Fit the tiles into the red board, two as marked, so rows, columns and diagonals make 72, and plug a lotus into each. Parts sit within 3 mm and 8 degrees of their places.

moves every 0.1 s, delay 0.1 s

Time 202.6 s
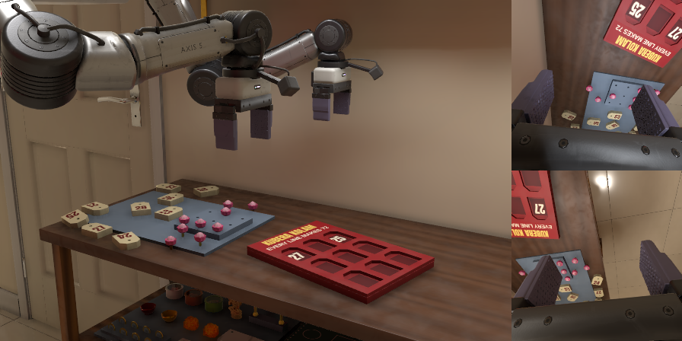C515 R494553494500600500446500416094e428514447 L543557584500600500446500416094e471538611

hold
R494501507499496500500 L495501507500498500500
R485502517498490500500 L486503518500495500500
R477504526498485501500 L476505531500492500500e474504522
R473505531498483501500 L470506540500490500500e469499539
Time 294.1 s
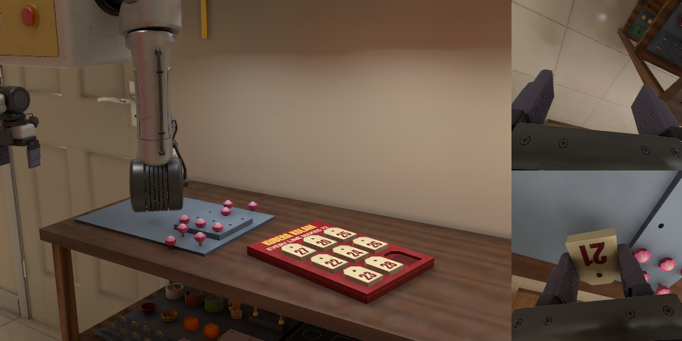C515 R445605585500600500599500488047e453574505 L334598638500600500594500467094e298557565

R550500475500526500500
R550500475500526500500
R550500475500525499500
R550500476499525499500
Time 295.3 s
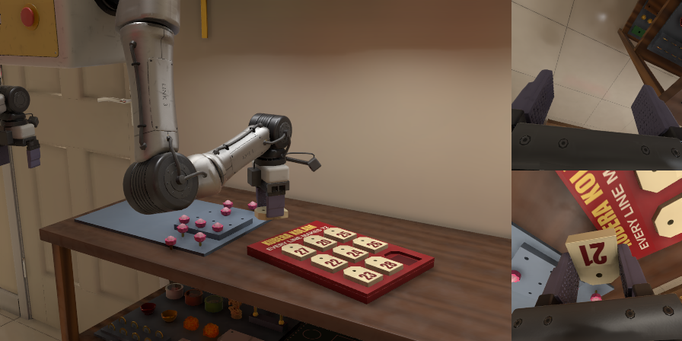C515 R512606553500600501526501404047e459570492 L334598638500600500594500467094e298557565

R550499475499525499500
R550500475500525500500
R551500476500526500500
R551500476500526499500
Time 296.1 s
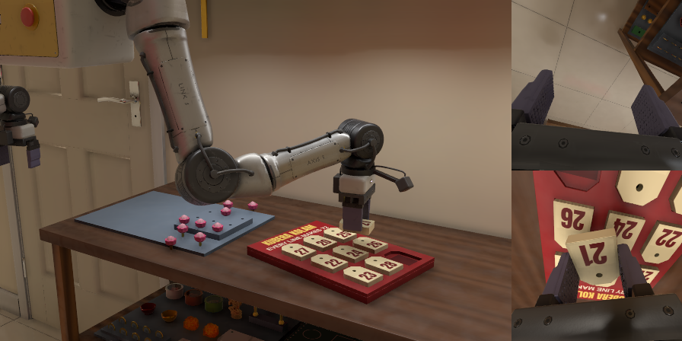C515 R553606534500600500455500411047e477570502 L334598638500600500594500467094e298557565

R544517478499524499500
R534519483499517500500
R523517490499510500500
R512510495499505499500
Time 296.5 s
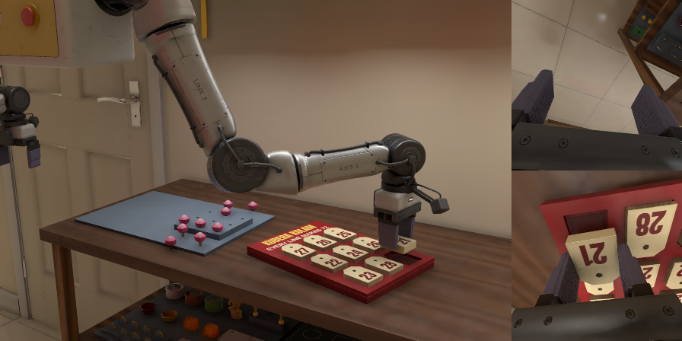C515 R572614525499600500428500430047e492566509 L334598638500600500594500467094e298557565

R503504499
hold
hold
hold
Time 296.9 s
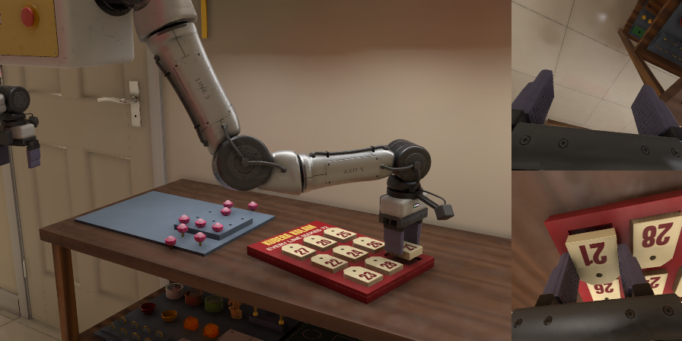C515 R572615525500600500428500431047e492565510 L334598638500600500594500467094e298557565

hold
R500500501
R501500501
hold
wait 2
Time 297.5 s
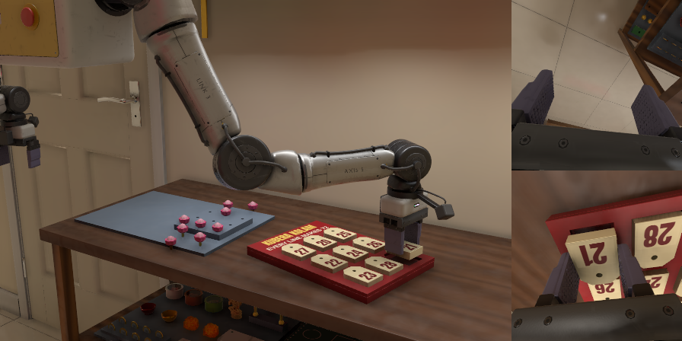C515 R573615525500600500428500431047e492565510 L334598638500600500594500467094e298557565

R500504500
R500509501
R500510501
R500509500500500500510
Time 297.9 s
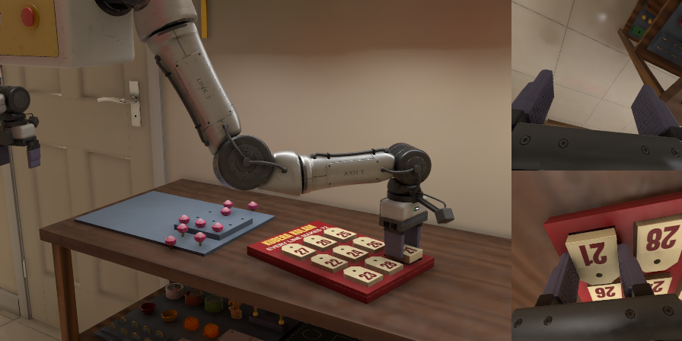C515 R573618525500600500428500431047e492565510 L334598638500600500594500467094e298557565

R500506499500500500508
R500503500
hold
hold
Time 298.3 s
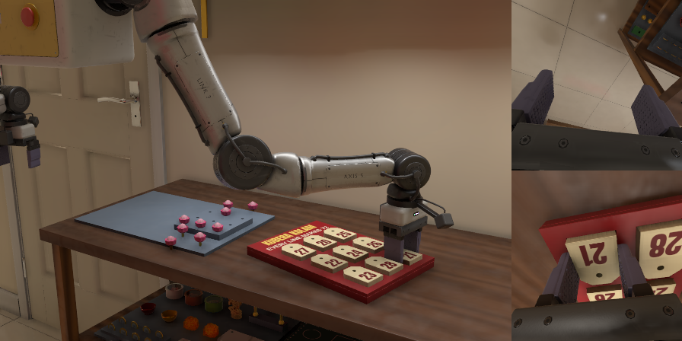C515 R573619525500600500428500431050e492565511 L334598638500600500594500467094e298557565

hold
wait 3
R498486501500499500500
R493472503500497500481
R478472509500494500500
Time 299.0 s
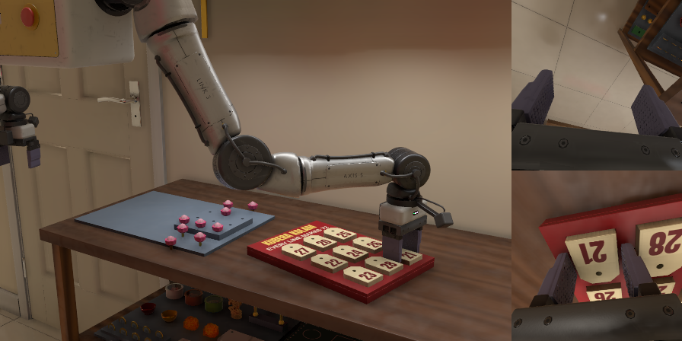C515 R572617525500600500428500431055e492566510 L334598638500600500594500467094e298557565

R461480516500492500500
R450490521500491501500
R448498522500491501500
R448500522500490500500
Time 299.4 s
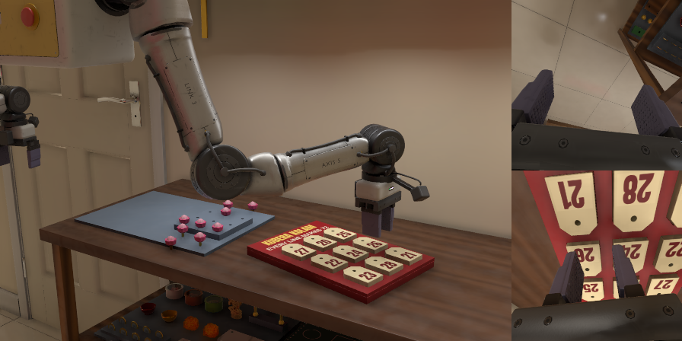C515 R558608531501600499436500423036e480570507 L334598638500600500594500467094e298557565

R447500522500490500500e459507493
R447501522500490501500
R448501522501491501500
R448501522501491501500
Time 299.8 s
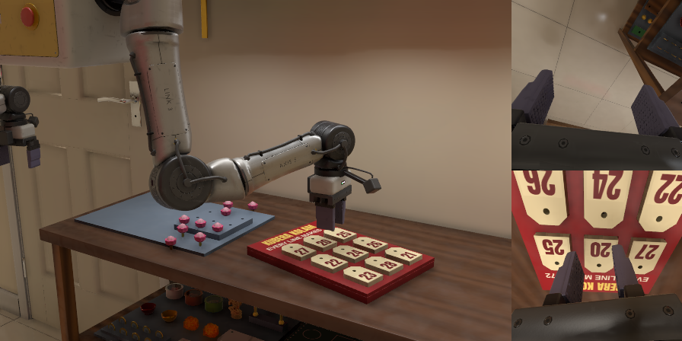C515 R535607540501600499448500415036e462573505 L334598638500600500594500467094e298557565

R448501522500490501500
R448501522500490501500
R449500522500491500500
R449500522500491500500
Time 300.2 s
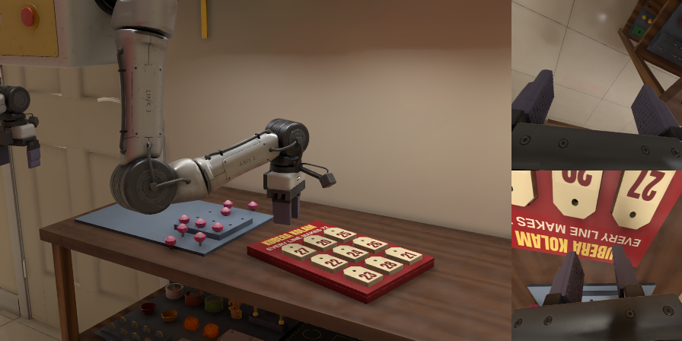C515 R512608549500600500461500408036e445574504 L334598638500600500594500467094e298557565

R449501522500490501500e469494496
R450501521500490501500e471493495
R452502520500491500500e472493497
R460505517500494500500e476494499
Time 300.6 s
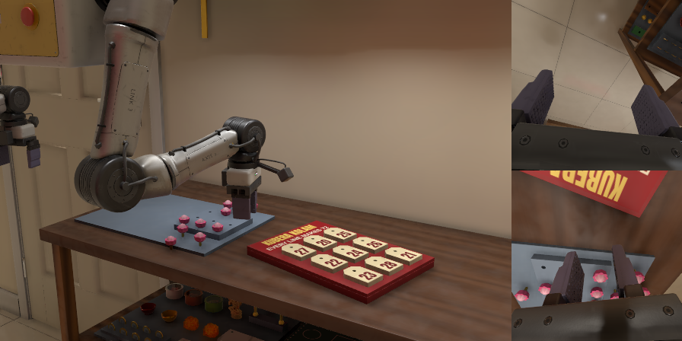C515 R490608558500600500475500403036e431571502 L334598638500600500594500467094e298557565

R471507512501496501500
R486505506
R496501502
R500500500500500500500
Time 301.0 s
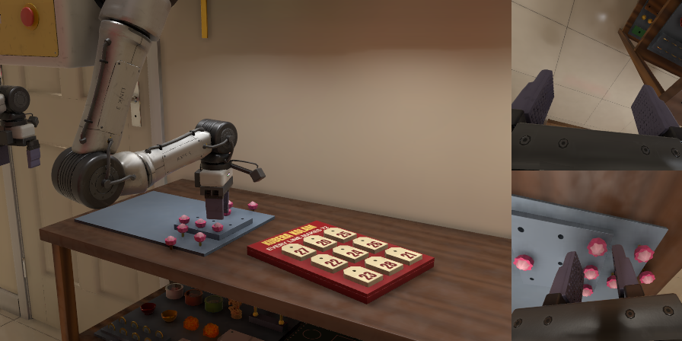C515 R476610564500600500482500402036e423569502 L334598638500600500594500467094e298557565

hold
R500502500
R500509500
R500517500
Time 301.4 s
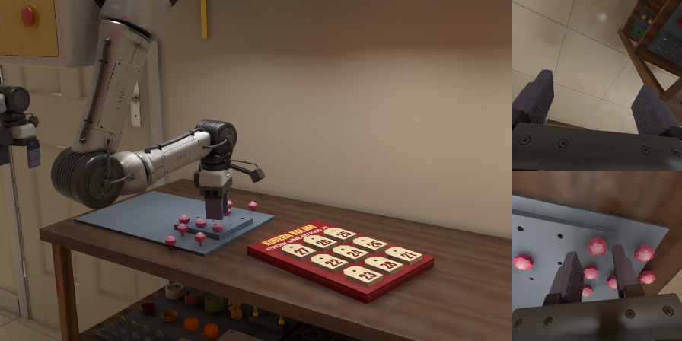C515 R476611564500600500482500402036e423569502 L334598638500600500594500467094e298557565

R500518499
R500515499500500500477
R500509500
R500504500
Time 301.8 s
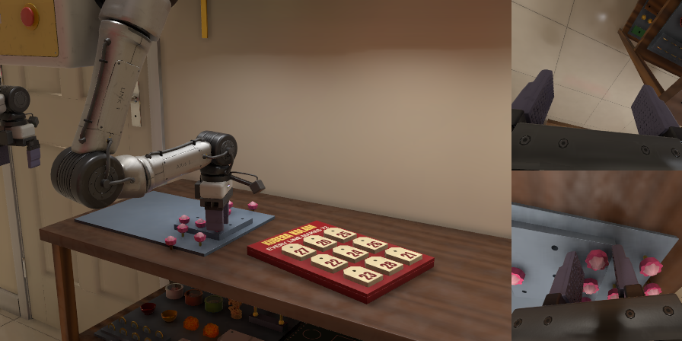C515 R476617564500600500482500402036e423569501 L334598638500600500594500467094e298557565

R500501500
R500501500
hold
hold
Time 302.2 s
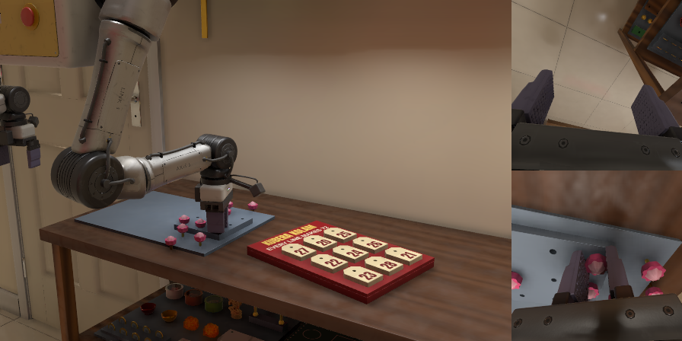C515 R476618564500600500482500402023e423569501 L334598638500600500594500467094e298557565

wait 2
R501486500500501500500
R504471498
R517467491500502500500
R531470484500504500500
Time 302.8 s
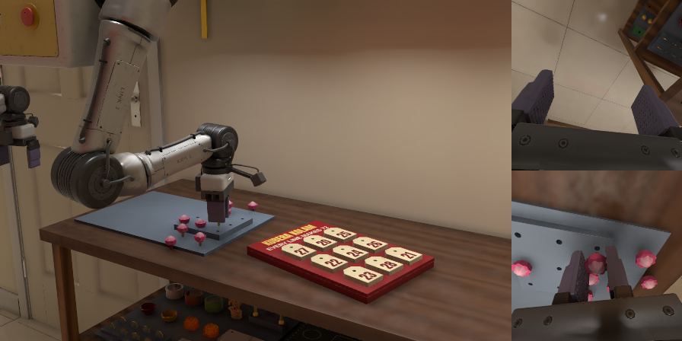C515 R478610563500600500481500402023e423569502 L334598638500600500594500467094e298557565

R543481479499505500500
R548493476499505500500e534507495
R550499475500504500500
R550500474500504500500
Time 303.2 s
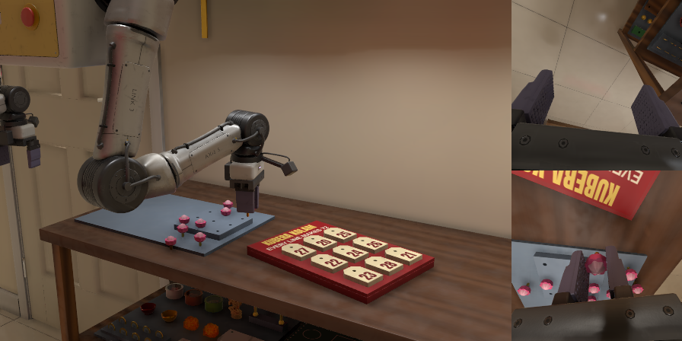C515 R497604554500600500474500404023e434572501 L334598638500600500594500467094e298557565

R550500475500505499500
R549500475500505499500
R549501475500505500500
R549502475500504500500
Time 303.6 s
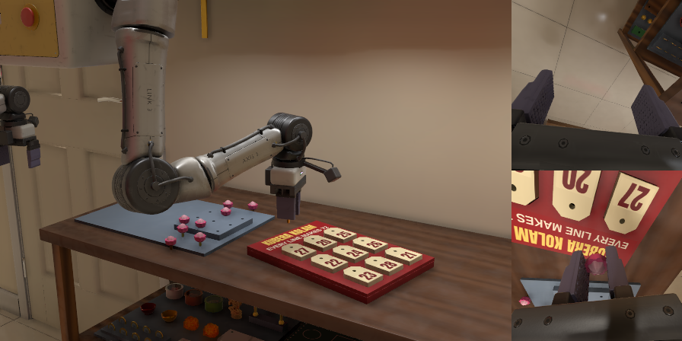C515 R521604542499600500466500406023e453573499 L334598638500600500594500467094e298557565

R548507476499504499500
R545513477499505499500
R535517482
R524517487500502500500
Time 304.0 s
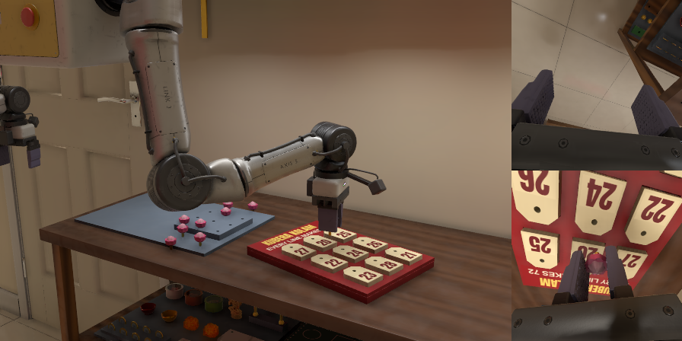C515 R541609532500600500460500408023e466571499 L334598638500600500594500467094e298557565

R511511494
R502504499
hold
hold
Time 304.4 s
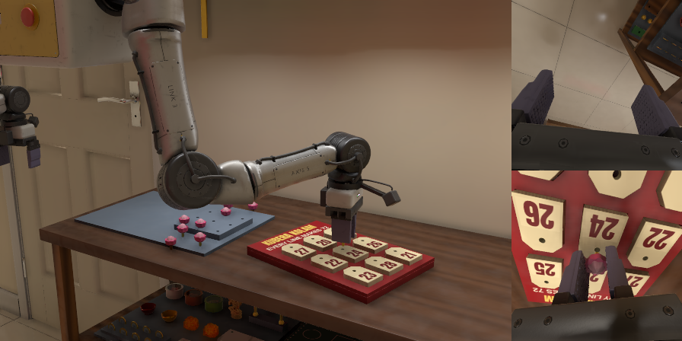C515 R543612531500600500459500409023e469571499 L334598638500600500594500467094e298557565

hold
hold
R500503500
R500505500
R499506500
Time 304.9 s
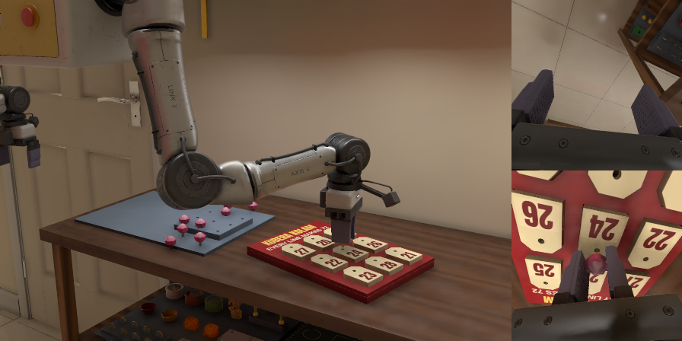C515 R543613531500600500460500409023e468571499 L334598638500600500594500467094e298557565

R499506500
R499507500
R498509500
R497512500
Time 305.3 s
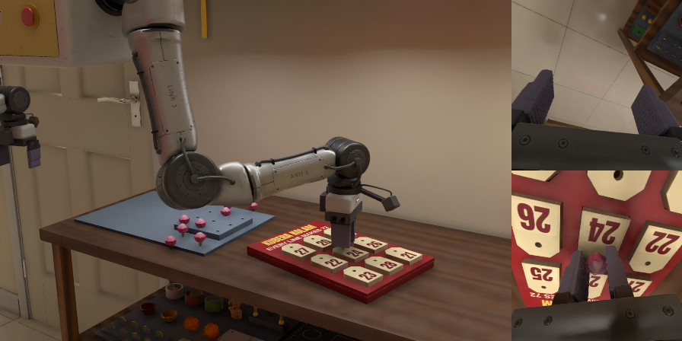C515 R543615531500600500460500409023e468571500 L334598638500600500594500467094e298557565

R497512500
R497509500
hold
R498504500
R499501500500500500510
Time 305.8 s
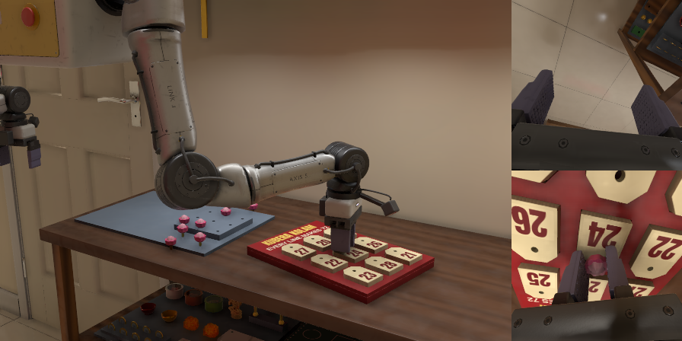C515 R543617531500600500460500409023e467571500 L334598638500600500594500467094e298557565

R500500500500500500508
R500499500
hold
R501499500
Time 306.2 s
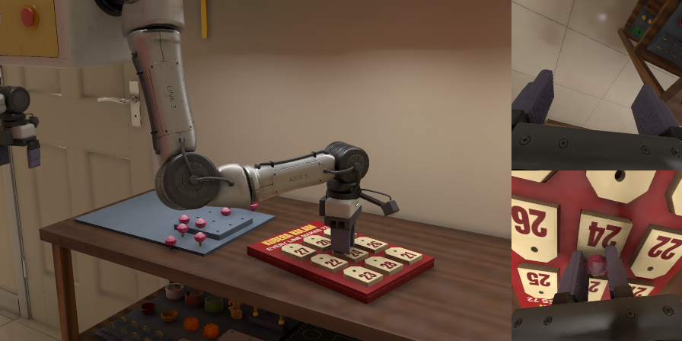C515 R543617531500600500460500409031e468571500 L334598638500600500594500467094e298557565

hold
hold
hold
hold
R497486501500499500500
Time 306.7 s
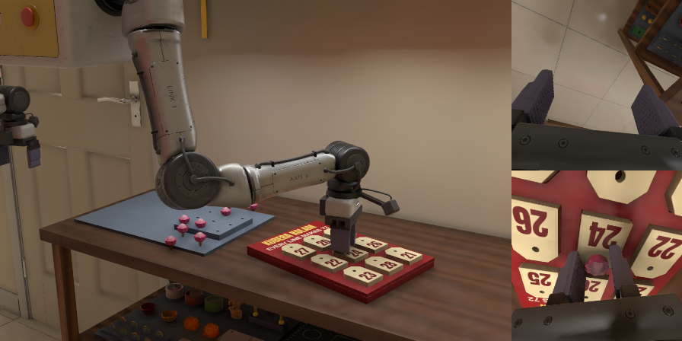C515 R543616531500600500460500409031e468571500 L334598638500600500594500467094e298557565

R491474502500497500505
R475478506500491500500
R457489512500485501500e473498483
R447497514500481501500
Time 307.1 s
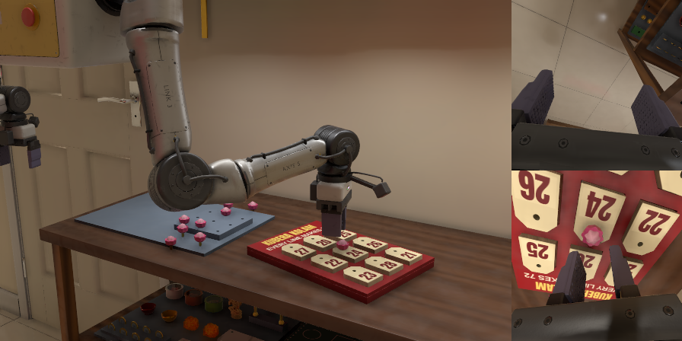C515 R533608533500600500472500404031e461571495 L334598638500600500594500467094e298557565

R446500514500481500500
R448500514500481500500
R448501515500481500500
R447501514500481500500
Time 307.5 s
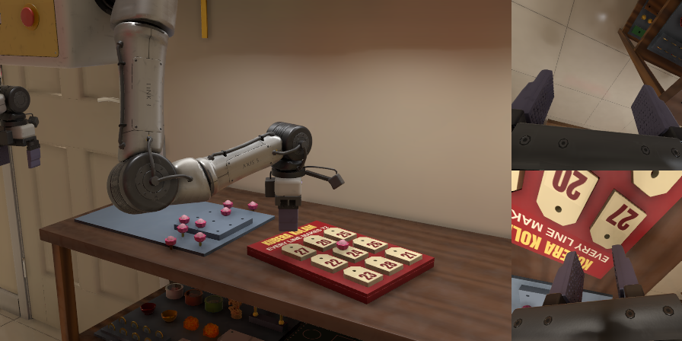C515 R510607539501600500501500400036e447568488 L334598638500600500594500467094e298557565

R447500514500481501500
R448500514500481501500
R449501515500481500500
R448502514501481500500
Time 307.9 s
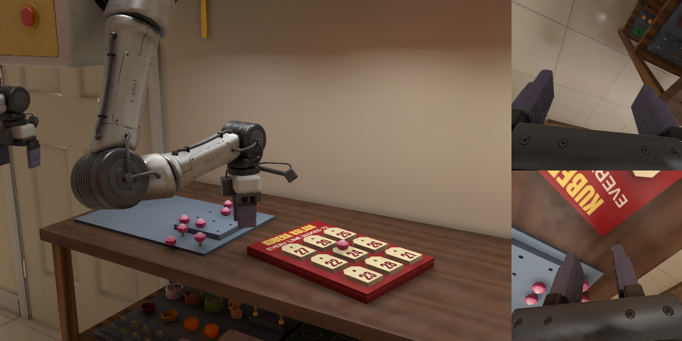C515 R487608545501600499529499404036e436564481 L334598638500600500594500467094e298557565

R450503513501482501500
R459506511500486501500
R471508508500492500500
R485506504500496500500
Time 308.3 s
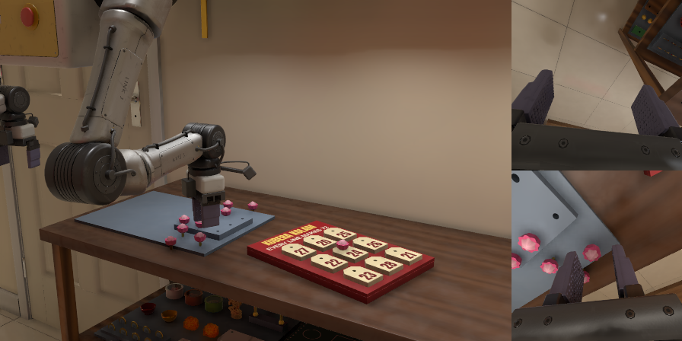C515 R470609549500600500548500412036e430561478 L334598638500600500594500467094e298557565

hold
hold
hold
R500509500
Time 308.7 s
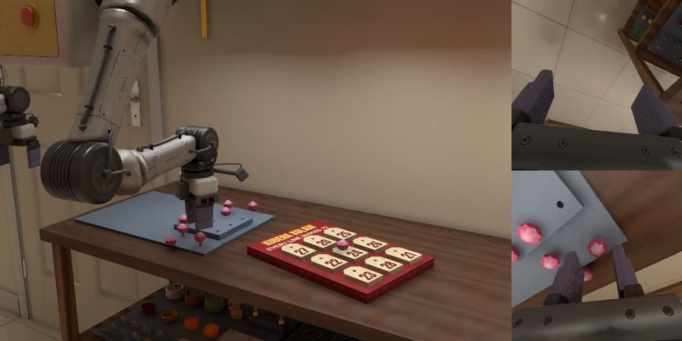C515 R467610550500600500550500413036e428560478 L334598638500600500594500467094e298557565

R500518499
R500519499
R501515500500500500477
R500509500
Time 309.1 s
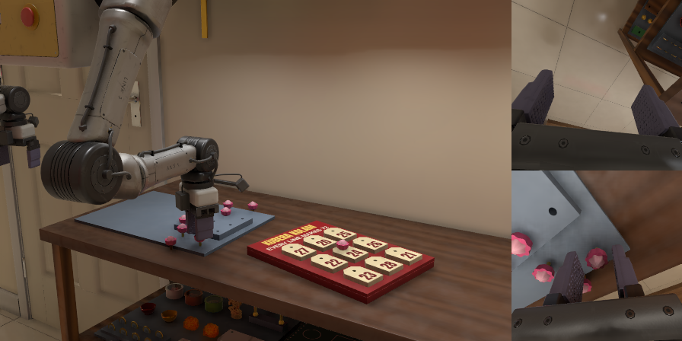C515 R467617550500600500550500413036e428561478 L334598638500600500594500467094e298557565

R500504500
hold
hold
hold
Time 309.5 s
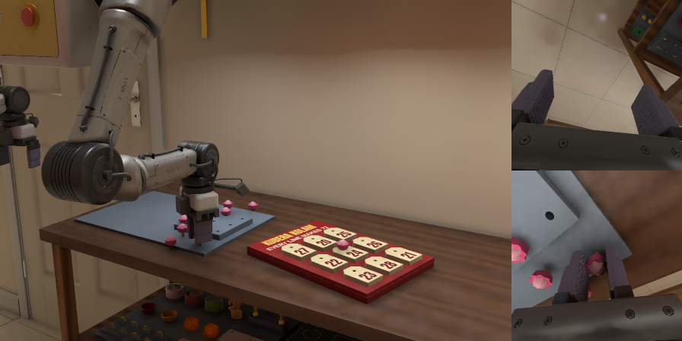C515 R467619550500600500550500413023e428561479 L334598638500600500594500467094e298557565

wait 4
R500500499
hold
hold
hold
R501487500
R504473499
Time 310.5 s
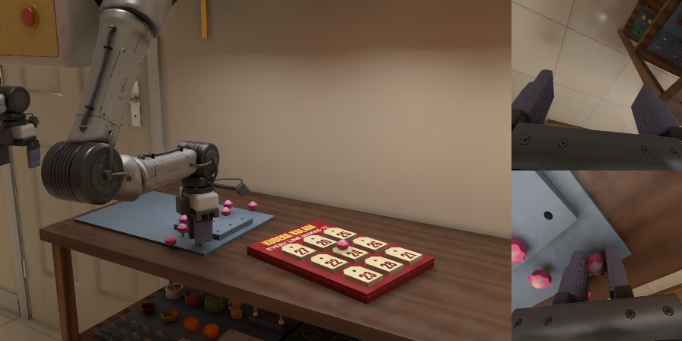C515 R467618549500600500550500413023e428561478 L334598638500600500594500467094e298557565

R516467496500501500500
R529468493500502500500
R541478491500502500500
R549491489500502500500
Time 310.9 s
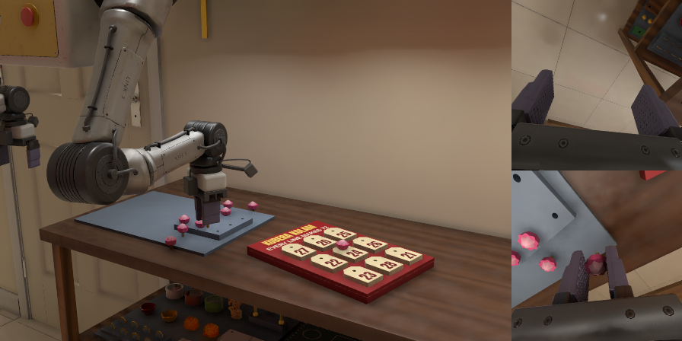C515 R474606548500600500548500412023e432561477 L334598638500600500594500467094e298557565

R552499488500502500500
R552500488500502500500
R551500488500502500500
R551500489500502499500
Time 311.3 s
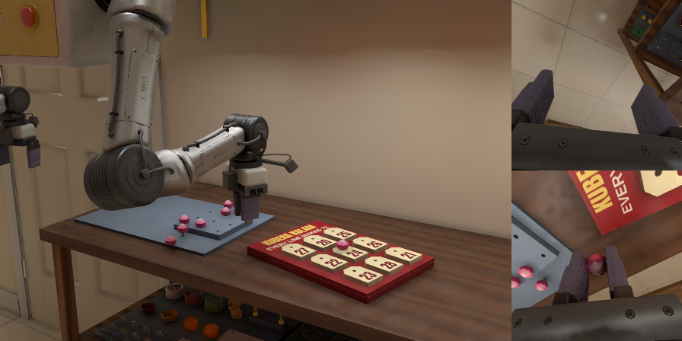C515 R496604543500600500546500411023e447564478 L334598638500600500594500467094e298557565

R552500488500503499500
R551500488
R551500488500502500500
R551500488500502500500
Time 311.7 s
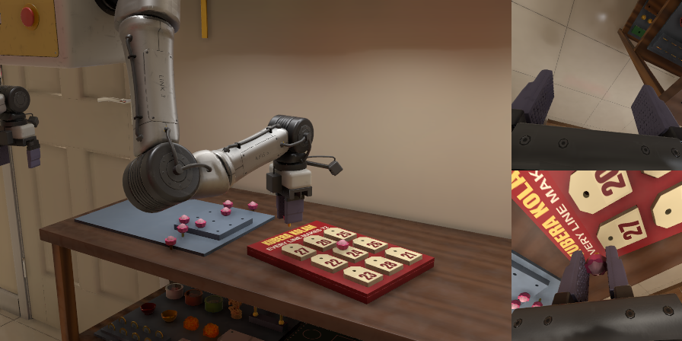C515 R519604538500600501543501410023e462564480 L334598638500600500594500467094e298557565

R551499488500502499500
R552499488499502499500
R552501488499502500500
R551502489500502500500
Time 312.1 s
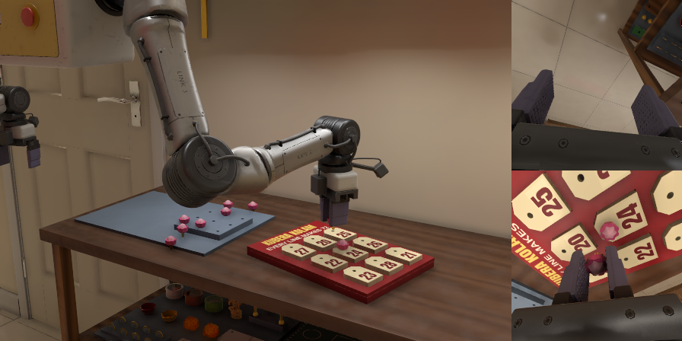C515 R542604533500600500540500408023e478562483 L334598638500600500594500467094e298557565

R549508489500502499500
R545514489500502499500
R535517492500502499500
R523516495
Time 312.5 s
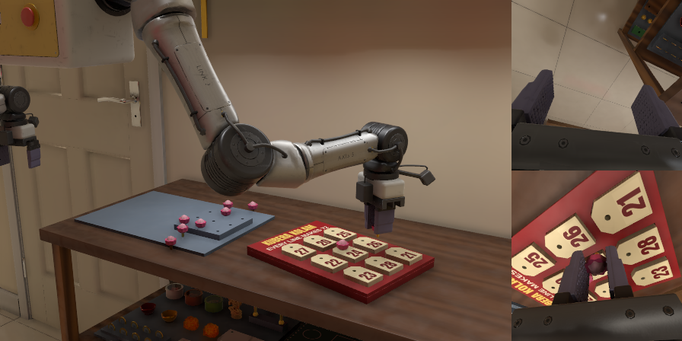C515 R565608528500600500537501407023e495558490 L334598638500600500594500467094e298557565

R511510497
hold
hold
hold
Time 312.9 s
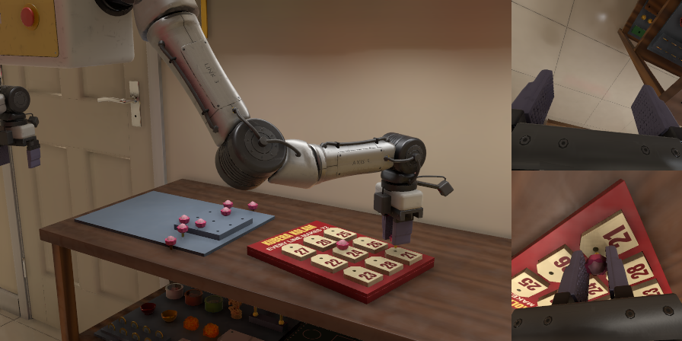C515 R570611527501600500536500407023e497557491 L334598638500600500594500467094e298557565

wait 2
R500501501
hold
R500500501
hold
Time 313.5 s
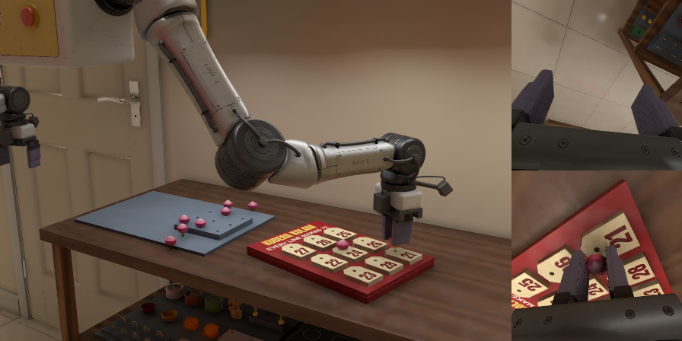C515 R570612528501600500536500407023e497557492 L334598638500600500594500467094e298557565

hold
R500503500
R500506500
R500506500
R499506500
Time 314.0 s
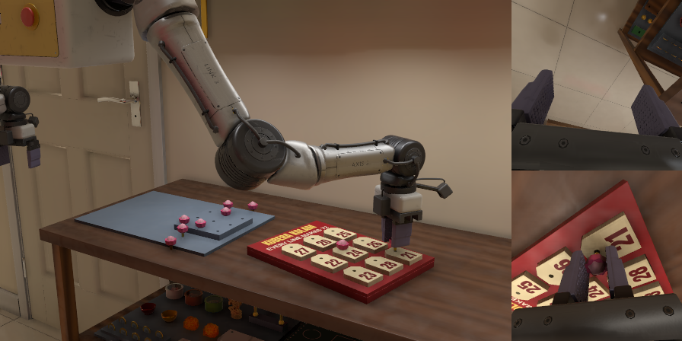C515 R570614528501600500536500407023e497558492 L334598638500600500594500467094e298557565

R499507500
R498509500
R497513500
R496514500
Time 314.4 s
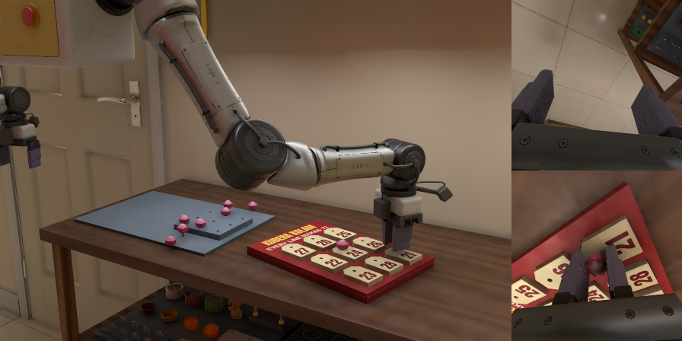C515 R570616528501600500536500407023e496558493 L334598638500600500594500467094e298557565

R496511500
hold
R497504500
R498501500500500501510
R499500500500500501508
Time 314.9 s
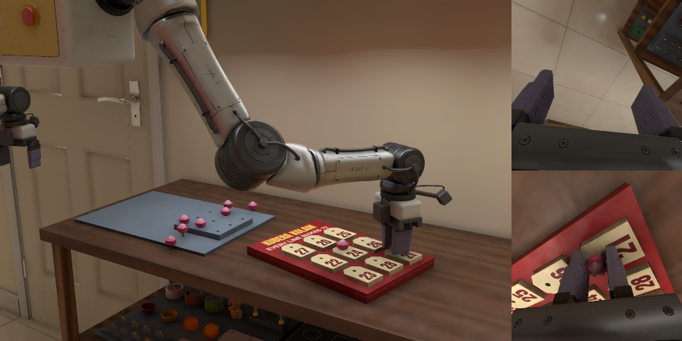C515 R570617528501600500536500407023e496558493 L334598638500600500594500467094e298557565

hold
R500499500
hold
hold
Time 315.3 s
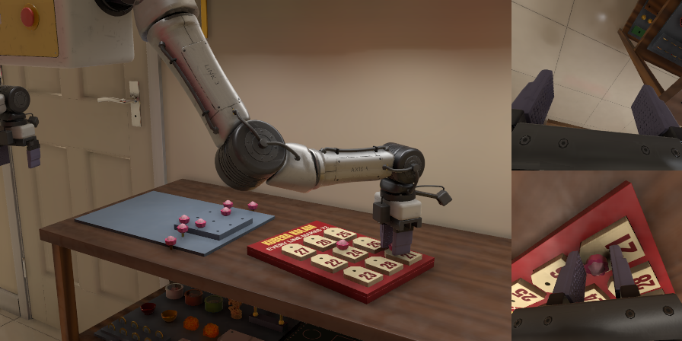C515 R570616528500600500536500407031e497558493 L334598638500600500594500467094e298557565

hold
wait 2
R499487502
R495475505500500500505
R485478518
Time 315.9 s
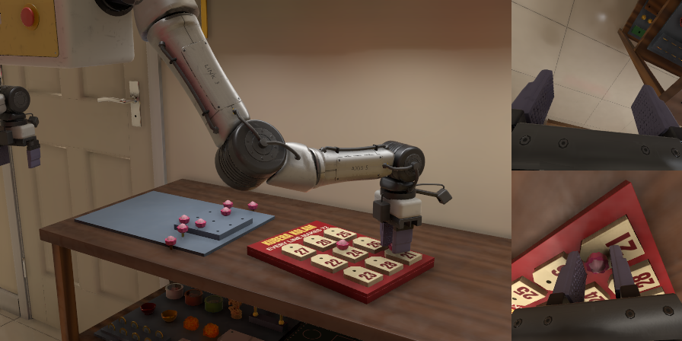C515 R570614528500600500536500407031e497558493 L334598638500600500594500467094e298557565

R472488532500501500500
R465496540
R464499541500501500500
R465500540
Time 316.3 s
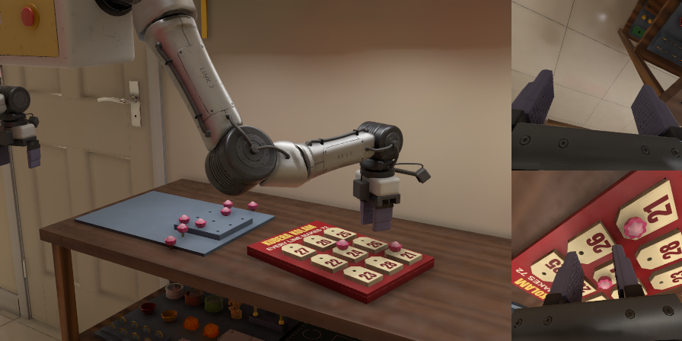C515 R557608542501600500535500406036e489562495 L334598638500600500594500467094e298557565

R465500540500501501500
R465501541
R466501541500501500500
R466500540
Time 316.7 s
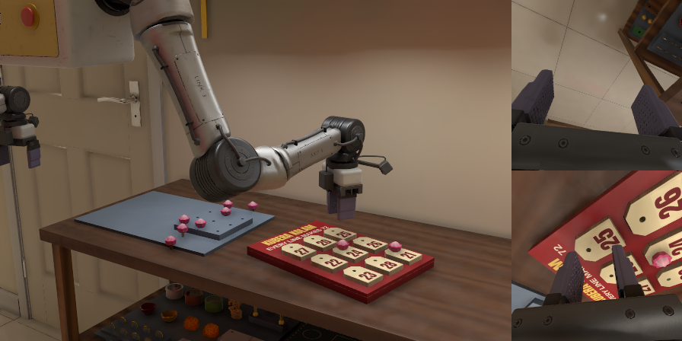C515 R541608559501600500534500406036e483568503 L334598638500600500594500467094e298557565

R465500540
R465500540500501501500
R465500541
R466500540500501500500
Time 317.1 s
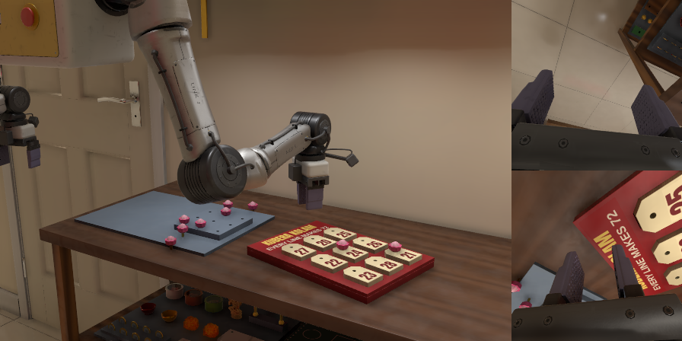C515 R528608575500600500533500405036e478571511 L334598638500600500594500467094e298557565

R466501540
R465500540501501500500
R465500540
R466503539500501501500
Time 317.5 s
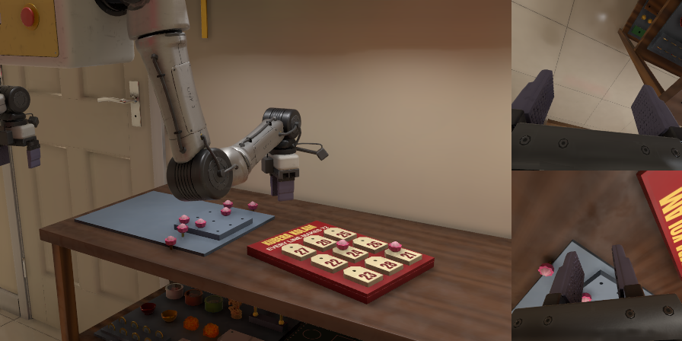C515 R510607594501600500531500405036e469575526 L334598638500600500594500467094e298557565

R468507537
R474510530
R482511521
R491508509
